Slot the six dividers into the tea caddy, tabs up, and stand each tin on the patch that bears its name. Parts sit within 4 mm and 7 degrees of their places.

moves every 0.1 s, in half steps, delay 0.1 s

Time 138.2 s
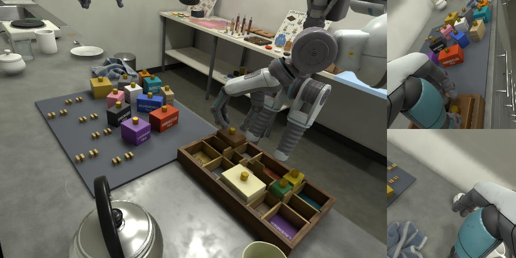C534 R412542523500600501424501435119t521486652i530630654m506630655e496531622 L534583389500600500596500474028t521466653i533417655m508416654e666507348

L461472519
L438476527500504500500
L420484536500504500500e410502494
L407494543500504500500e395506498
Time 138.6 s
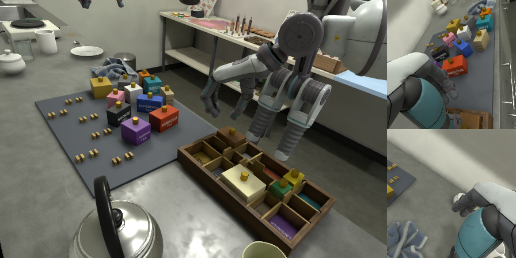C534 R412542523500600501424501436119t521486652i530630654m506630655e496531622 L524577393500600500596500472027t521466653i534419655m509418654e658507347

L401500547499504502500e390512504
L400498546499506502500e393512511
L403498545e394510517
L405504545500504503500e399512520
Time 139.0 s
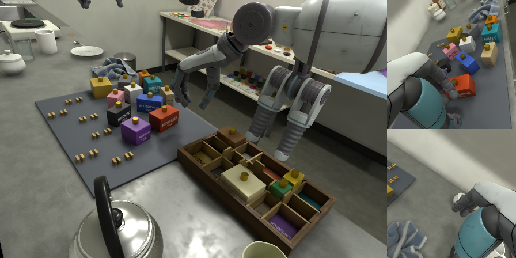C534 R412542523500600501424501436119t521486652i530630654m506630655e496531622 L504577402500600500595500468027t521466653i534419655m509418654e635509347

L416514540500504503500e412516522
L431520534e429516523
L456520520499502502500
L481518509
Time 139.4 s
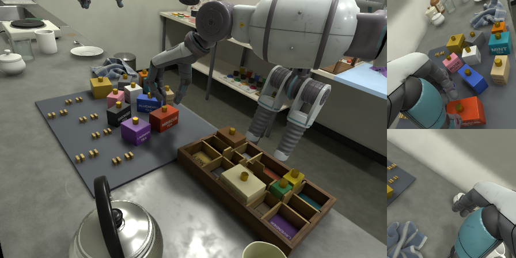C534 R412542523500600501424501436119t521486652i530630654m506630655e496531622 L487580410500600500594500466027t521466653i534419655m509418654e615511352

L496514502
L499510502
hold
L500504500
